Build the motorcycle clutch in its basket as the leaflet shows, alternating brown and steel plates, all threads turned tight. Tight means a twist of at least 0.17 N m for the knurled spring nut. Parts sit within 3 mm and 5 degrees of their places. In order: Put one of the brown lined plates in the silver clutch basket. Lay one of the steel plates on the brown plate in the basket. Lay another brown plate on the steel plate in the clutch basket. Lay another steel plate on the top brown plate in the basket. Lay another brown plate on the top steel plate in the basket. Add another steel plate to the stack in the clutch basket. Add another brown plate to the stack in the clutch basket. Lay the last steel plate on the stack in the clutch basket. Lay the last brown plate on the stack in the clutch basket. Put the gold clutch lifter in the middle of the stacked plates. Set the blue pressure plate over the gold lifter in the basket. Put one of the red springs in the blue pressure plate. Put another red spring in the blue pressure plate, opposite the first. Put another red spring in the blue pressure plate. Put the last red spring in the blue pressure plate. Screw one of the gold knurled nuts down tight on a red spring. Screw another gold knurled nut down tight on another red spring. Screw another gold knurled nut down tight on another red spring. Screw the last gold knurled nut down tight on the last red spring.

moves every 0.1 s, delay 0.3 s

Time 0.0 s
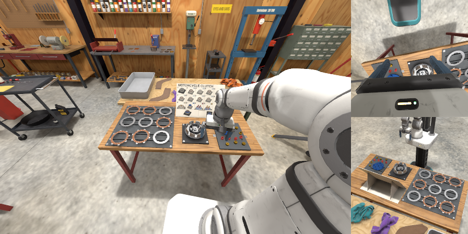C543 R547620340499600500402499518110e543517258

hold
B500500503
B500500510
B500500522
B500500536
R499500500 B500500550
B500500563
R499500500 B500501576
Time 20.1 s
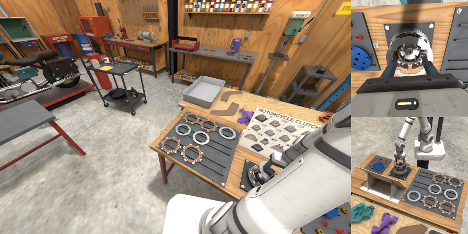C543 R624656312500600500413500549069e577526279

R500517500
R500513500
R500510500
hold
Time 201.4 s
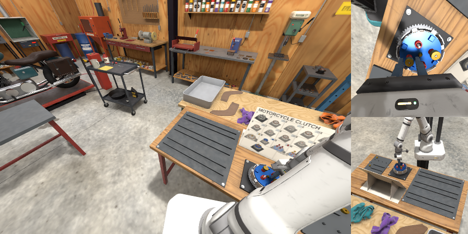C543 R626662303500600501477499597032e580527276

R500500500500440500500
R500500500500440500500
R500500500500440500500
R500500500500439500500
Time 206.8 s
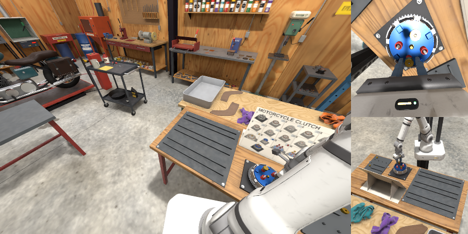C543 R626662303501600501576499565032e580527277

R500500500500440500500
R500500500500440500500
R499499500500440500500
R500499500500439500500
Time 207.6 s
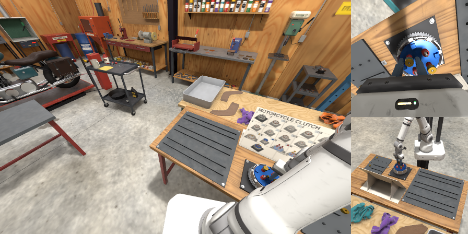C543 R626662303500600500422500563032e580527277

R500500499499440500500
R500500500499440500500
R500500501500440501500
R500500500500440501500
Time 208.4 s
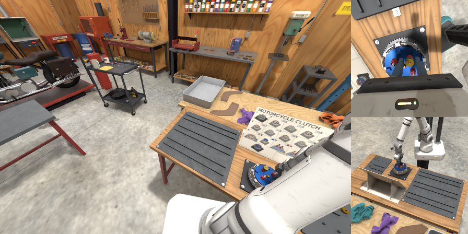C543 R626662303500600499451499413032e580527277

hold
hold
R500500500500524500500
R500500500500548500500
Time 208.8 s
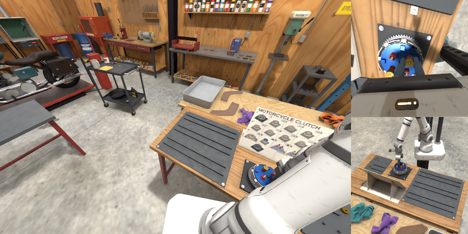C543 R626662303500600499471499404023e580527277

R500500500500559500500
R500500500500560499500
R500500500500560499500
R500500500500559499500
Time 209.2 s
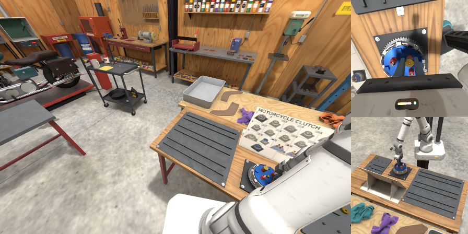C543 R626662303499600500418499442023e581527277

R500500500500559500500
R500499500500560500500
R500499501500560500500
R500499501500560499500
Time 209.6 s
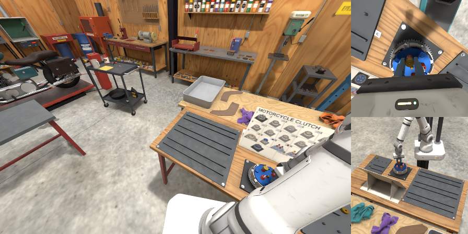C543 R626662303499600500401499514023e581527277

R500499500500560499500
R501499500500560499500
R501499500500560500500
R501499500500560500500
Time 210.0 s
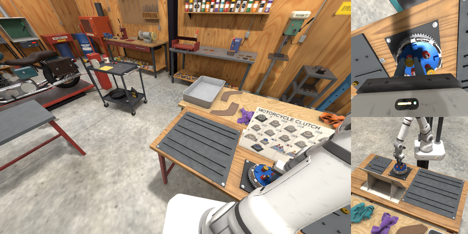C543 R626662303500600500456500590023e580527277

R501499500500560499500
R501499500500560499500
R501499500500559499500
R501499500500557499500
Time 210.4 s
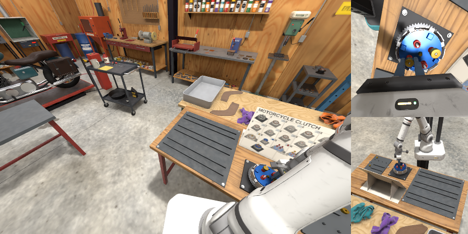C543 R626662303500600501530500595023e581527277

R501499500500547499500
R501499500500534500500
R500499500500519500500
hold
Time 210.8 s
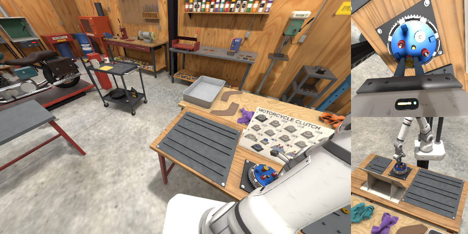C543 R626662303500600500589499546023e580527277

hold
hold
R500499500500516500500
R500499500500530500500
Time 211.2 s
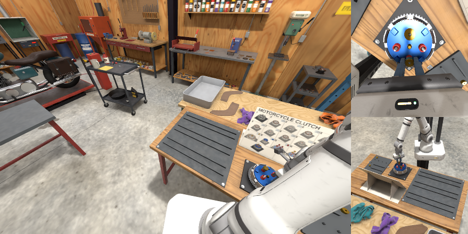C543 R626662303500600500595500531023e580527277

R500499500500525500500
hold
hold
hold
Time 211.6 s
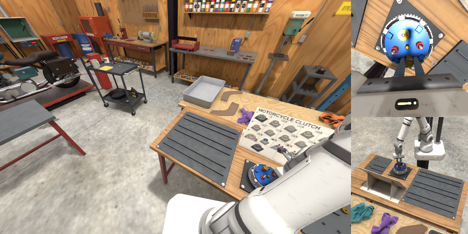C543 R626662303500600500600500504023e580527277

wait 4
R500499500500515499500
R500499500500527499500
R500499500500522500500
hold
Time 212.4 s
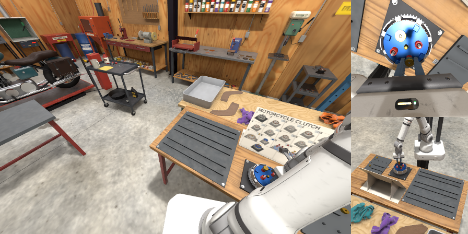C543 R626662303500600500600500501023e580527277

hold
hold
R500499500500500500512
hold
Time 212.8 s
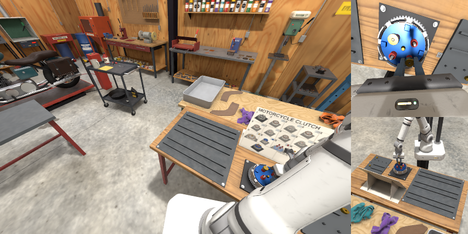C543 R626662303500600500597500476023e580527277

hold
hold
hold
hold
hold
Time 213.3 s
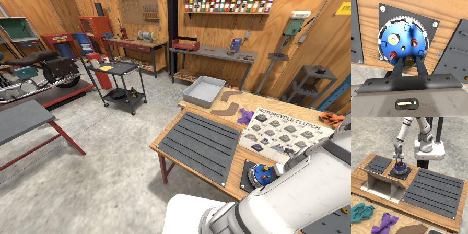C543 R626662303500600500597500476035e580527277

hold
R500490500
R501480499500499500500
R507473497500494500500
R515473495500486500500
R528483491500474500500
R539494488500463500500
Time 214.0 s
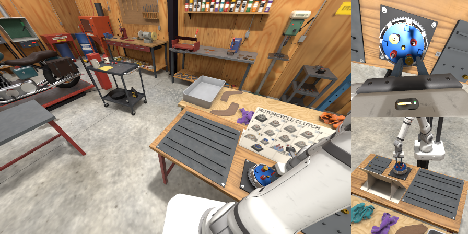C543 R626657303500600500597500478035e576525274

R545502486500457501500
R545505486500456501500
R544506486500456500500
R544507486500456499500
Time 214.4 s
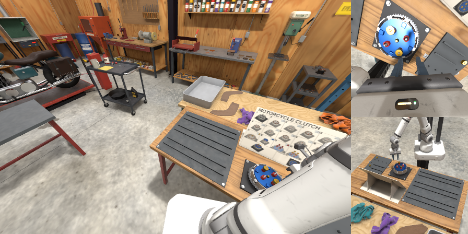C543 R639651299500600500598500519035e582527272

R544510486500456500500
R543512486500455500500
R543514486500455500500
R543515486500456500500
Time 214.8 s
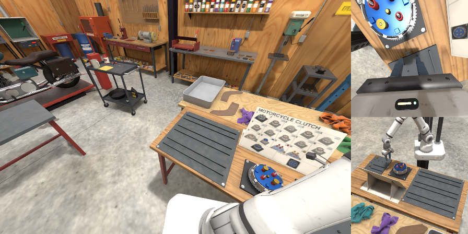C543 R658653293500600501567500574035e595534271

R543516487500456500500
R542516487500456499500
R542515486500456499500
R542515486500456500500
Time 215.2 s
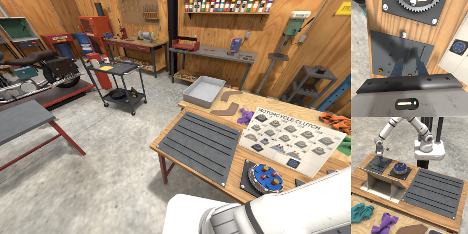C543 R676659287499600501509500600035e609544270

R542516487500456500500
R540515488500459500500
R532511490500467499500
R522508492500476499500
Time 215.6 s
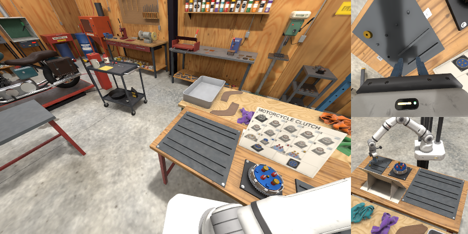C543 R694666282499600500448499585035e621557268

R511504496500487499500
R504501499
hold
hold
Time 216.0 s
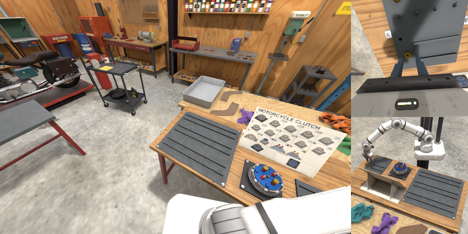C543 R706671278499600500416499554035e627565266

R500508500
R500516500
R499521500
R500520500
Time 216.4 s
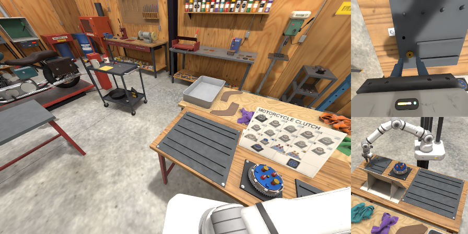C543 R707671278500600500416500554035e628566266

R500518500
R500515500
R500508500
R499503500
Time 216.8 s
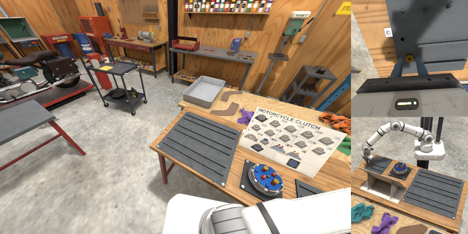C543 R707680278500600500416500554035e630570267

hold
hold
R500499500500500500465
hold
hold
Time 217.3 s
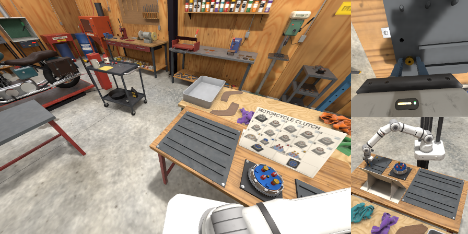C543 R707682278500600500416500554035e631571267

hold
R500500500
hold
hold
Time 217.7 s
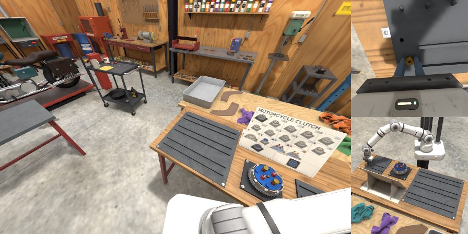C543 R707682278500600500416500554023e631571267

hold
hold
R500501500
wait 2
R500492501
R497482502500498500500
R489473506500489500500
R479470510500479500500
R469473515500468501500
R461478519500461501500
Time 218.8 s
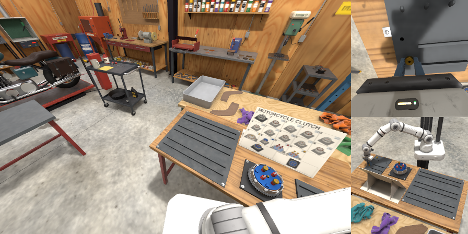C543 R706678279500600500415500552023e628566267

R457481521500458501500
R456480521500457500500
R456480521500457500500
R457481521500457501500
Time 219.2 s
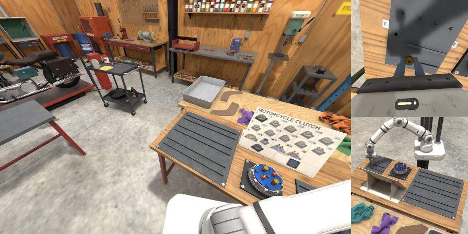C543 R692667285500600500400500506023e617552271

R457483521500457501500
R456484521500457501500
R456486521500457501500
R456489522500457501500
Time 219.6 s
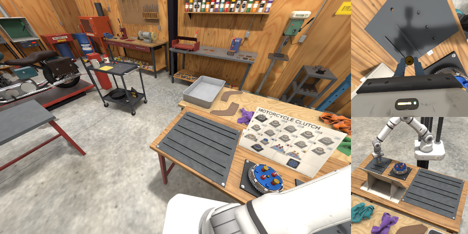C543 R674659294500600500416500446023e603540274

R455494522500457501500
R455497522500457500500
R456499521500459500500
R459500520500462501500
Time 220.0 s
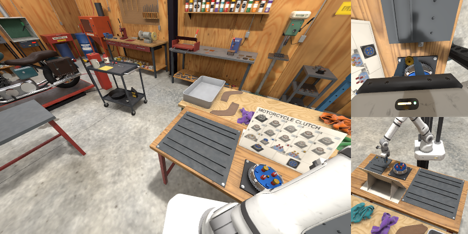C543 R655654303500600499463500407023e590532277

R468501515500470501500
R478501511501479501500
R489501505501489501500
hold
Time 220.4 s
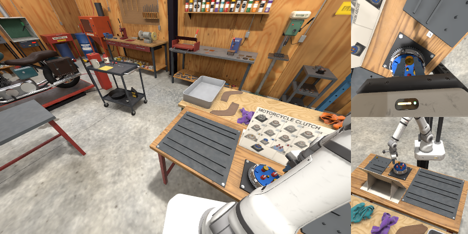C543 R637654312501600499520499402023e581528279

R500500500
hold
R500500500
R500504500
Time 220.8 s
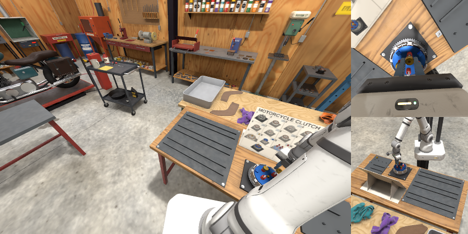C543 R633654314500600500534500406023e580528279

R499508499
R499509500
R500508500
R500509500
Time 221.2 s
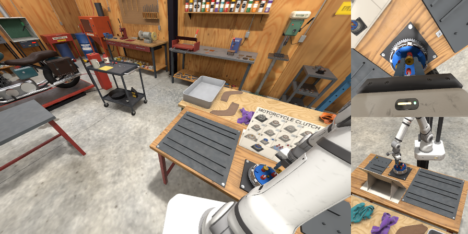C543 R632656314500600500533500406023e581528280

R500510500
hold
R501502500
hold
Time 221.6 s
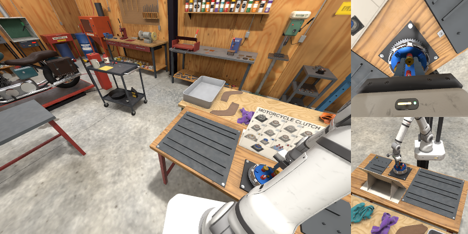C543 R632660314500600500533500406023e583530281

hold
R501502500500523500500
R501502500500546499500
R501502500500557499500
R501502500500558500500
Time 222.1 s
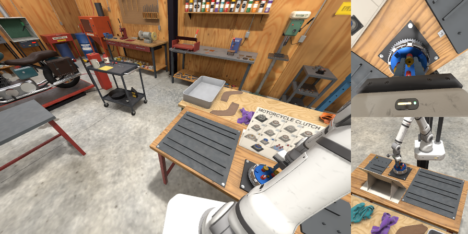C543 R632660314500600500523500403023e583530281

R501502500500558500500
R501502500500558500500
R501502500500558500500
R501502500499558500500
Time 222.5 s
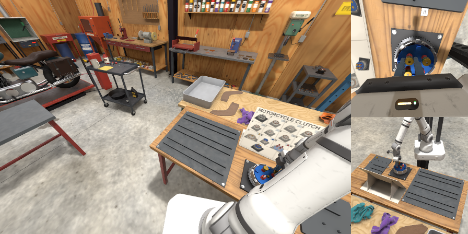C543 R632660314500600500444500417023e583530281

R500502499499558500500
R500502499500558499500
R500502499500558499500
R500501499500558500500
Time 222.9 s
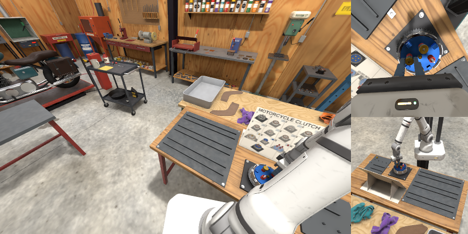C543 R632660314500600500401500485023e583530281

R500501499500558500500
R500501499500559500500
R499501500500559500500
R499501500500558500500
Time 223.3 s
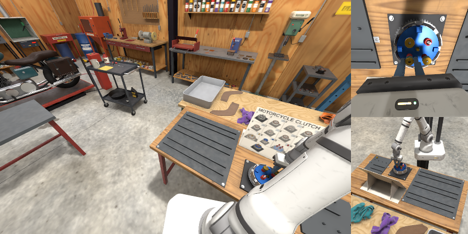C543 R632660314500600500422500563023e583530281

R499501500500558500500
R499501500500558500500
R499501500500558500500
R499501500500558500500
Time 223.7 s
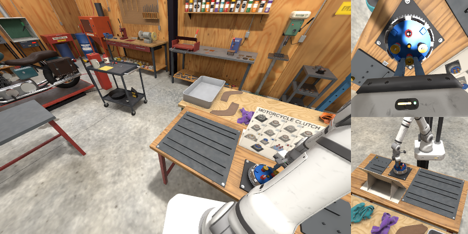C543 R632660314500600500495500600023e583530281

R499501500500558500500
R499501501500558500500
R499501501500558499500
R500501501500558499500
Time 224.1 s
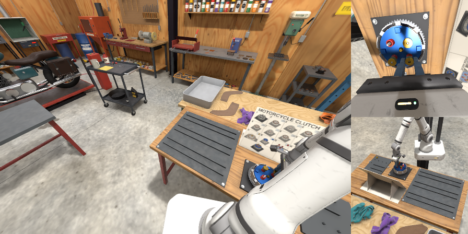C543 R632660313500600500577500564023e583530281

R500501501500558500500
R500501501500559500500
R500501501500559499500
R500501501500554499510
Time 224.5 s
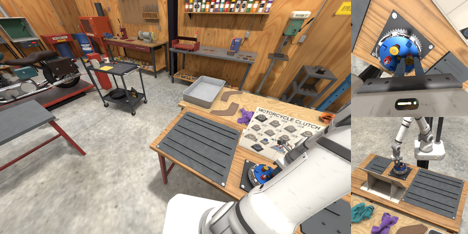C543 R632660313500600500600500496023e583530281

R500501501500535499509
hold
hold
R500499500500496500500
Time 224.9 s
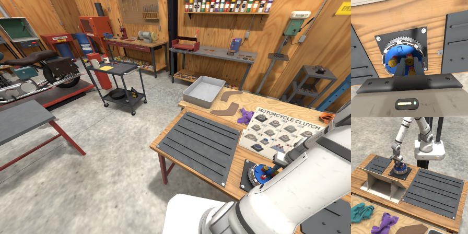C543 R632660314500600500572500431031e583530281

R500499500500476500500
R501500500500454500500
R500500500500443500500
R500500500500440501500
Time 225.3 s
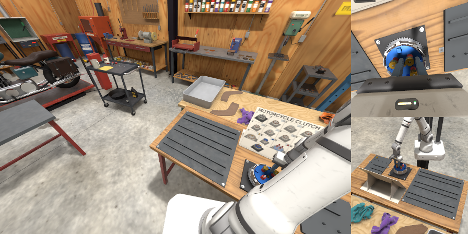C543 R632660314500600500586500449032e583530281

R500499500500440501500
R500500500500440501500
R500500500500440500500
R500500500500440500500
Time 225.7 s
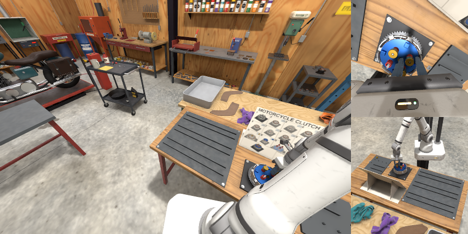C543 R632660314500600500598500522032e583530281

R500499500500440501500
R500499500500440501500
R500500499500440500500
R500500499500440500500
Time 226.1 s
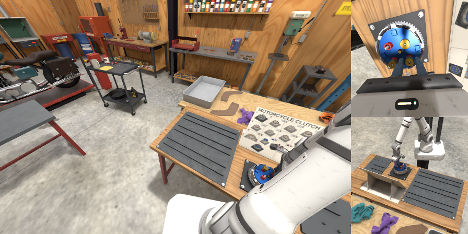C543 R632660314500600500546500589032e583530281

R500500500500439501500
R500500500500439501500
R500500500500440500500
R500499500500440500500
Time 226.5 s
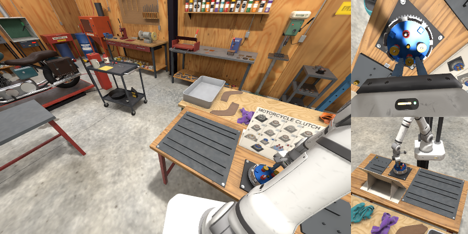C543 R632660314500600500462500592032e583530281

R500499500500440500500
R500500500500440500500
R500500500500440500500
R500500500500440500500
